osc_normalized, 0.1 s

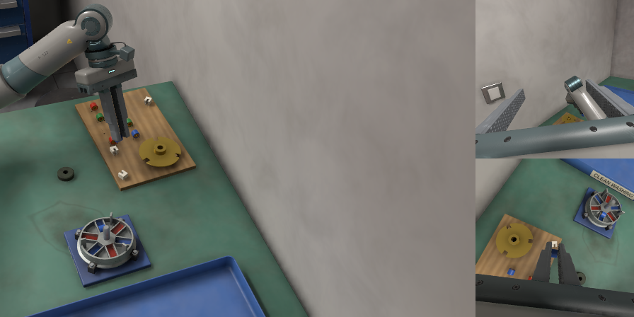R 620 -377 133, -3 -45 -89, -99 -8 8, 13. L 559 -10 463, 55 -83 -7, -83 -55 6, 128. Camera 18 -1344 1222, 51 49 -71, 77 -63 12

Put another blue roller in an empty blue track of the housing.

[-0.052, -0.072, 0.004, 0.015, 0.005, -0.111, 0.87, 0.000, 0.000, 0.000, 0.000, 0.000, 0.000, -1.00]
